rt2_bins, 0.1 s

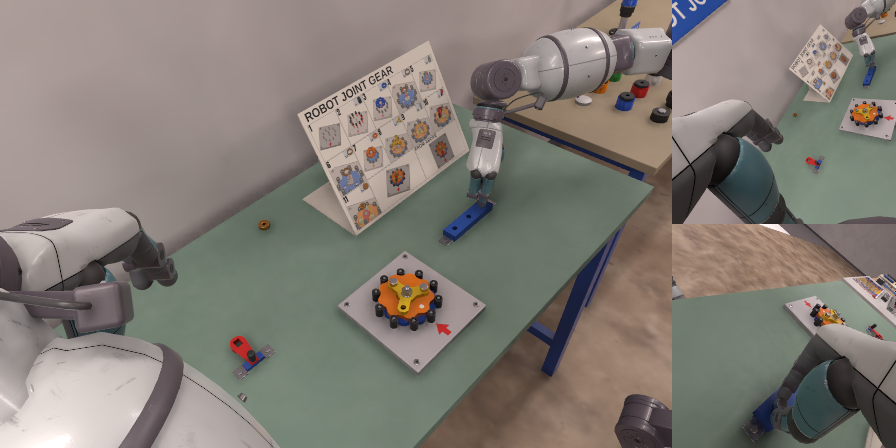R 627 -207 46, 0 0 -100, -17 99 0, 1, tips 21 42 153, 24 73 155, 9 54 86. L 669 560 479, 0 0 -100, -61 79 0, 119, tips 21 14 152, 30 -130 154, 6 -130 154. Base. Camera 380 644 820, 45 -56 -70, -83 -55 -9

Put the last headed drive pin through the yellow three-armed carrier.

0 128 128 133 128 128 128 255 128 128 128 128 128 128 128 128 128 128 128 128 128 128 128 0 128 128 128 128 128 128 128 128 128 128 128 128
